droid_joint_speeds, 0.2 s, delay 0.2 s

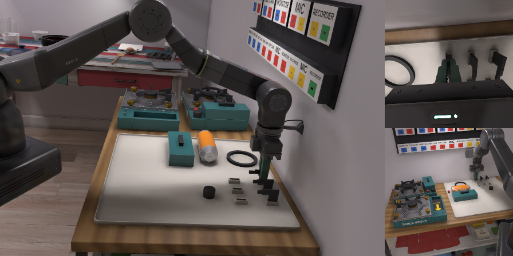R joints 58 71 38 0 68 2, 393 -652 37, 3 -4 -100, -86 -51 0, 5. Torso joints 439. Base. Camera -517 -817 532, 85 37 -39, 43 -90 10

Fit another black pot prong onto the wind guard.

[-0.10, -0.23, 0.23, -0.02, 0.01, 0.34, 1.00, 0.000, 0.000, 0.000, 0.00]
